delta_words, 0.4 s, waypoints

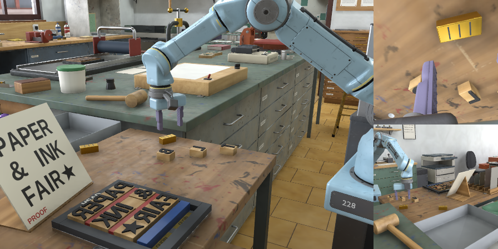R -73 323 1014, 1 100 -1, 80 0 60, 61. Base. Camera 388, 0 30 95, 100 0 0

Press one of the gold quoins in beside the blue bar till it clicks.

R left 1 down 3 away 4 tipaway 0 B500500500
